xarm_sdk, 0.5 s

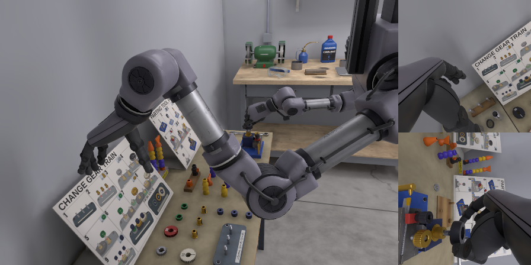R 448 -417 134, 52 -43 -74, 71 69 10, 22, tips 15 21 124, 23 71 125, 5 45 63, -12 43 56, -28 40 51. L 593 425 437, 0 0 -100, -100 0 0, 96, tips 15 12 123, 26 -105 124, 5 -106 125, -16 -106 122, -40 -102 103. Base. Camera 272 868 759, 28 -85 -45, -96 -28 -8
right.set_servo_cartesian([448.1, -416.9, 133.6, 172.5, 41.7, 129.1])
right.set_gripper_position(191)
right.move_thumb(15.0, 21.5, 124.2)
right.move_index(22.7, 71.5, 125.4)
right.move_middle(5.0, 44.7, 62.9)
right.move_ring(-11.8, 42.9, 55.9)
right.move_little(-27.7, 40.1, 51.0)
left.set_servo_cartesian([592.7, 424.7, 436.6, -180.0, 0.0, -90.0])
left.set_gripper_position(850)
left.move_thumb(15.0, 12.0, 123.1)
left.move_index(25.9, -105.4, 124.4)
left.move_middle(5.0, -106.2, 125.3)
left.move_ring(-16.1, -106.4, 121.7)
left.move_little(-39.7, -102.0, 103.2)
base.move(0.0, 0.0, 0.0)

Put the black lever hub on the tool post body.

right.set_servo_cartesian([447.7, -417.5, 129.9, 172.2, 43.7, 131.2])
right.set_gripper_position(59)
right.move_thumb(18.6, 43.7, 118.1)
right.move_index(20.7, 49.7, 119.2)
right.move_middle(5.0, 44.8, 62.8)
right.move_ring(-11.7, 43.0, 55.9)
right.move_little(-27.6, 40.2, 51.0)
left.set_servo_cartesian([592.6, 424.6, 436.6, -180.0, 0.0, -90.0])
base.move(0.0, 0.1, 0.0)
